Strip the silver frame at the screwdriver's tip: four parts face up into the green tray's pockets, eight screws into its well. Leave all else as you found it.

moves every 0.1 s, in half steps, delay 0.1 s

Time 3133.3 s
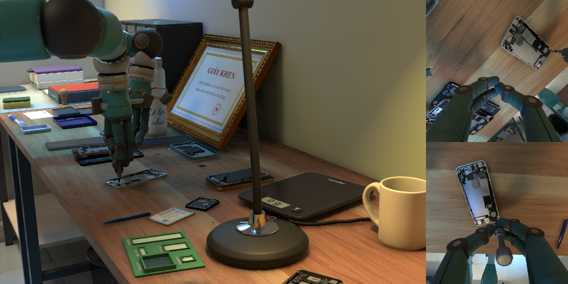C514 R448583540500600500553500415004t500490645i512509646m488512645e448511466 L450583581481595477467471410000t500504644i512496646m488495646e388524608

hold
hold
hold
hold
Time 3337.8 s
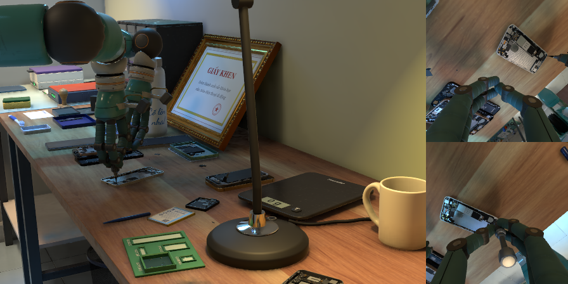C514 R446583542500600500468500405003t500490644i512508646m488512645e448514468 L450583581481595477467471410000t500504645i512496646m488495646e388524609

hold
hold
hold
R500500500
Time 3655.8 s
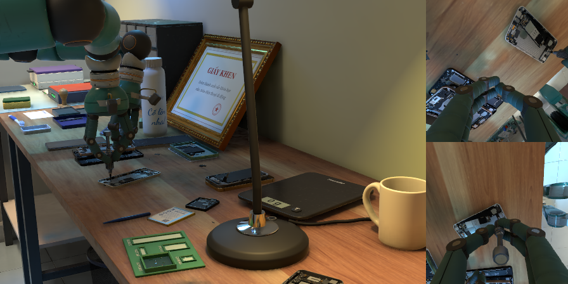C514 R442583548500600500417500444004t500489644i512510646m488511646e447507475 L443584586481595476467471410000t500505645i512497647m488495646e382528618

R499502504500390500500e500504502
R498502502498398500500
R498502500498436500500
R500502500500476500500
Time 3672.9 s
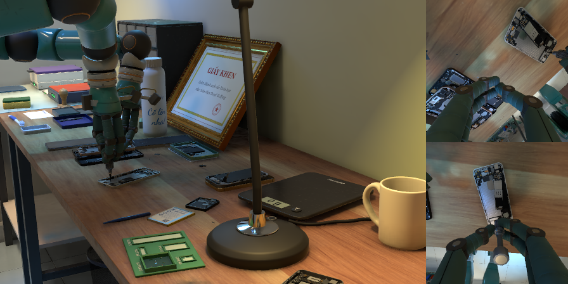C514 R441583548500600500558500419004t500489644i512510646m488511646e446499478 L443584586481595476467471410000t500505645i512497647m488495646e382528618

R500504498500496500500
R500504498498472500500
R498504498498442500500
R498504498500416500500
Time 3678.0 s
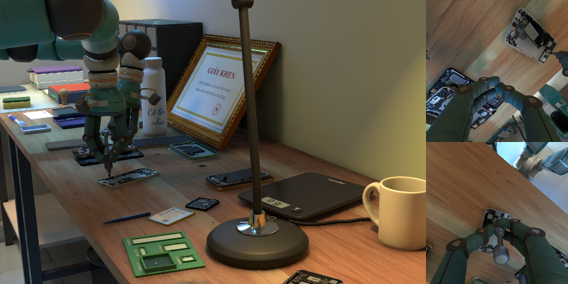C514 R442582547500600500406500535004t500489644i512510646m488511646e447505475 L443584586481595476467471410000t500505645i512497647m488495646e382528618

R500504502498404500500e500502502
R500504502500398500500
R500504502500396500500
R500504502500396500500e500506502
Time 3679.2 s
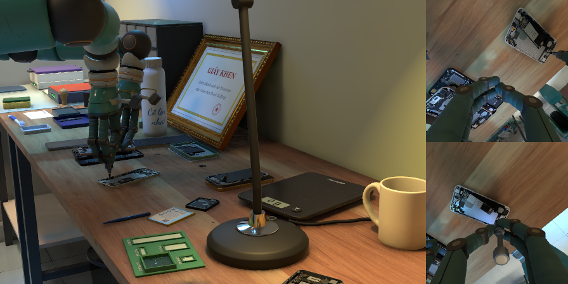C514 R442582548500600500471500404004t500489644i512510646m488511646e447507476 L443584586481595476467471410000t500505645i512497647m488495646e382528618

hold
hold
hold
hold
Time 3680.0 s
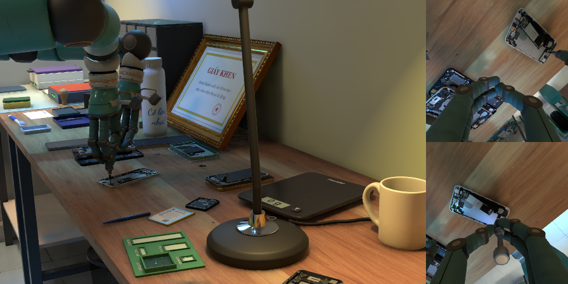C514 R442583548500600500471500404004t500489644i512510646m488511646e447507476 L443584586481595476467471410000t500505645i512497647m488495646e382528618

R500492500
hold
R498500500
hold
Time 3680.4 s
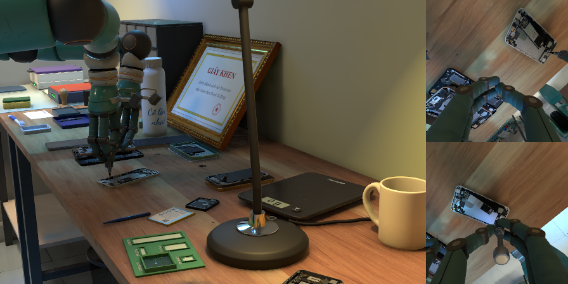C514 R442582548500600500471500404004t500489644i512510646m488511646e447507476 L443584586481595476467471410000t500505645i512497647m488495646e382528618

R498502502
R498504502
R498504500
R500504498
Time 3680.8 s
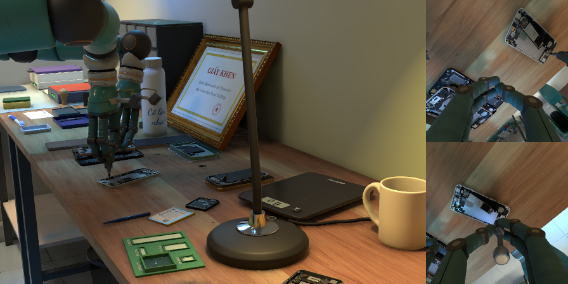C514 R441582548500600500471500404004t500489644i512510646m488511646e447507476 L443584586481595476467471410000t500505645i512497647m488495646e382528618

R500504500
R500504500
hold
hold
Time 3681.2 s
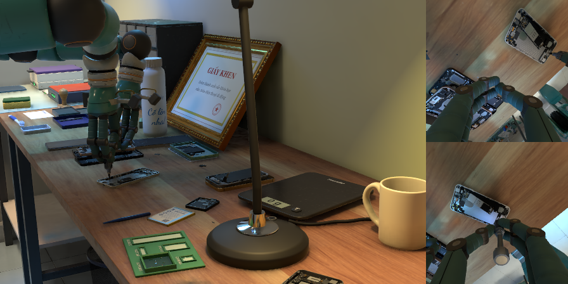C514 R441582549500600500471500404004t500489644i512510646m488511646e447507476 L443584586481595476467471410000t500505645i512497647m488495646e382528618

hold
hold
Rt500519491m500480490
hold
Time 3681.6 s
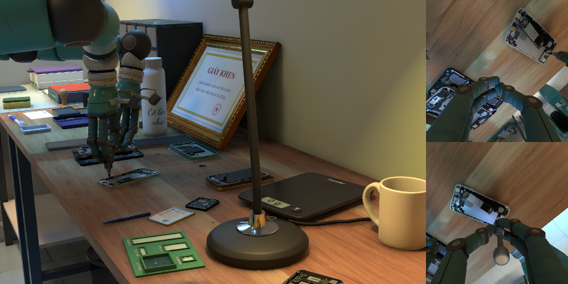C514 R441582549500600500471500404004t500489644i512510646m488511646e447507476 L443584586481595476467471410000t500505645i512497647m488495646e382528618

hold
hold
hold
hold
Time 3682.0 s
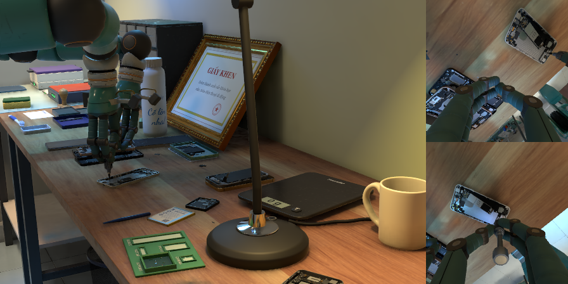C514 R441582549500600500471500404004t500489645i512510646m488511646e447507476 L443584586481595476467471410000t500505645i512497647m488495646e382528618

hold
hold
R500500498
R500496498
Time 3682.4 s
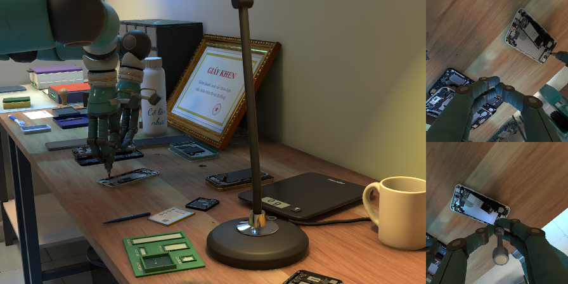C514 R441582548500600500471500404004t500489645i512510646m488511646e447507476 L443584586481595476467471410000t500505645i512497647m488495646e382528618

hold
hold
hold
R500502500e499494504
R500504500
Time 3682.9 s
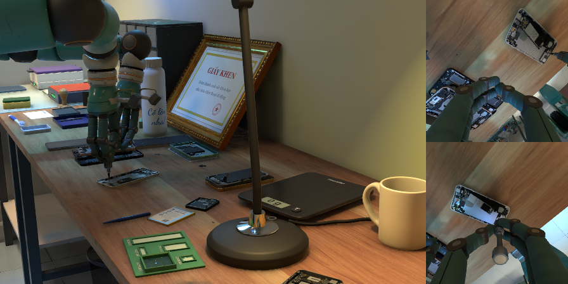C514 R441582548500600500471500404004t500489645i512510646m488511646e447507476 L443584586481595476467471410000t500505645i512497647m488495646e382528618

R500504500
R500506500
R500506500
hold
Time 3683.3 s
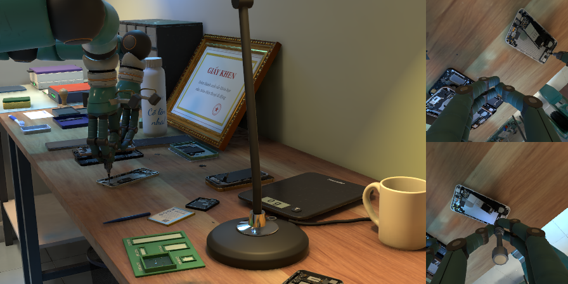C514 R441582549500600500471500404004t500489645i512510646m488511646e447507476 L443584586481595476467471410000t500505645i512497647m488495646e382528618

hold
hold
hold
hold
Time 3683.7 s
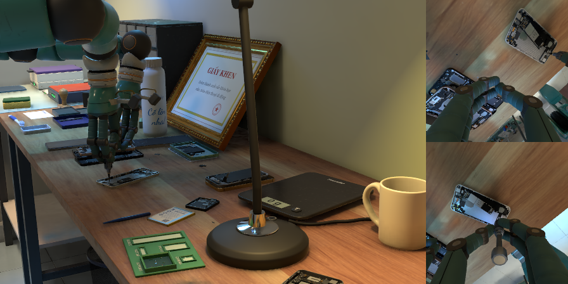C514 R441582549500600500471500404004t500489645i512510646m488511646e447507476 L443584586481595476467471410000t500505645i512497647m488495646e382528618

hold
hold
hold
hold
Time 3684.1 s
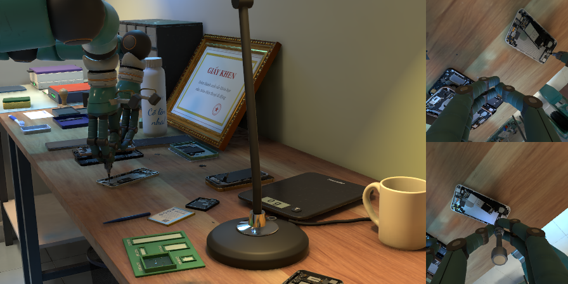C514 R441582549500600500471500404004t500489645i512510646m488511646e447507476 L443584585481595476467471410000t500505645i512497647m488495646e382528618

hold
hold
R500504498
R500500498
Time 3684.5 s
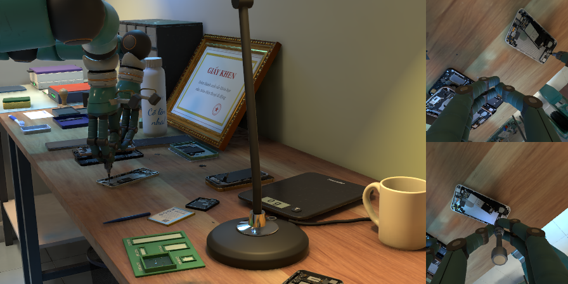C514 R441582549500600500471500404004t500489645i512510646m488511646e447507476 L443584586481595476467471410000t500505645i512497647m488495646e382528618

R500496498
R500496498
hold
hold
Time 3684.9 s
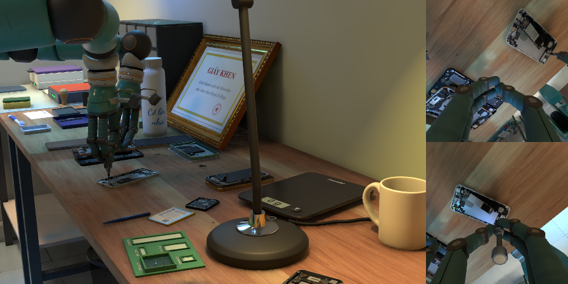C514 R441582548500600500471500404004t500489645i512510646m488511646e447506476 L443584586481595476467471410000t500505645i512497647m488495646e382528618

R500502500
R502504500
R500506500
R500504500
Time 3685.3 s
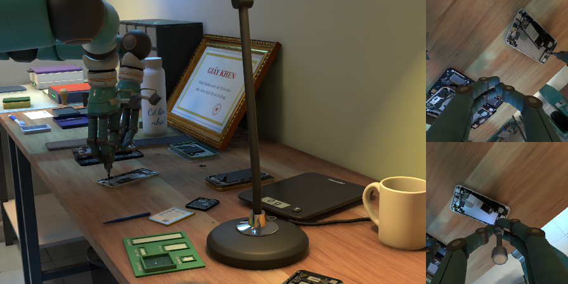C514 R441582548500600500471500404004t500489645i512510646m488511646e447507476 L443584586481595476467471410000t500505645i512497647m488495646e382528618

R500504500
hold
hold
hold
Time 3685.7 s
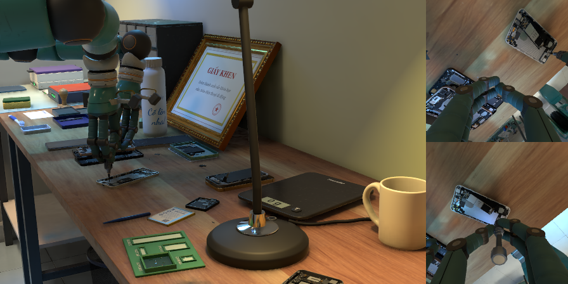C514 R441582548500600500471500404004t500489645i512510646m488511646e447507476 L443584586481595476467471410000t500505645i512497647m488495646e382528618

hold
hold
Rt500520490i500485494m500482491
hold
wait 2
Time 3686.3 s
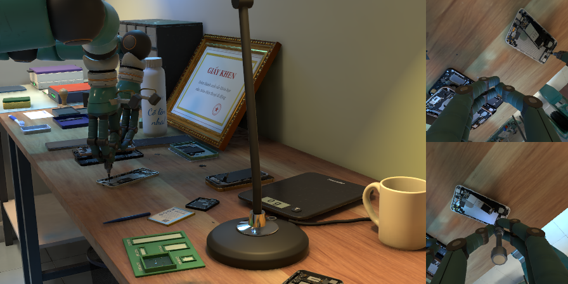C514 R441582548500600500471500404004t500489645i512510646m488511646e447507476 L443584586481595476467471410000t500505645i512497647m488495646e382528618

hold
hold
hold
hold
R500502498
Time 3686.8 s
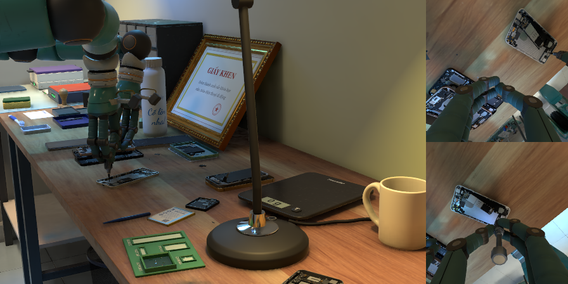C514 R441582548500600500471500404004t500489645i512510646m488511646e447507476 L443584585481595476467471410000t500505645i512497647m488495646e382528618

hold
R500500500
R500496500
R498492500
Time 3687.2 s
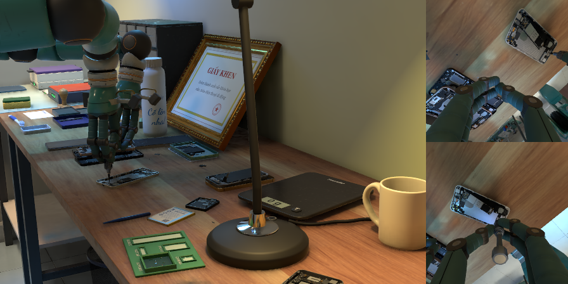C514 R441582548500600500471500404004t500489645i512510646m488511646e447507476 L443584586481595476467471410000t500505645i512497647m488495646e382528618

R500490500
R500488500500508500500
R502492500500542500500
R502496500500580500500e500494498
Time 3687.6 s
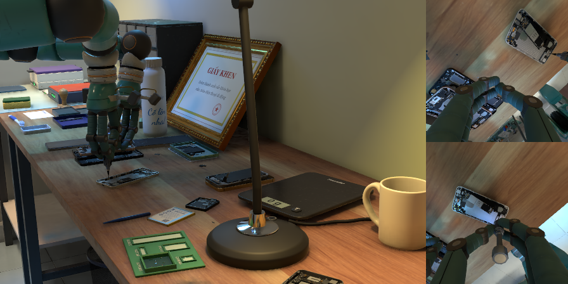C514 R441580548500600500459500409004t500489645i512510646m488511646e447506475 L443584586481595476467471410000t500505645i512497647m488495646e382528618

R502500500500598500500
R502500498500602500500e500494498
R502500498500602500500
R502500498500602500500e498488500
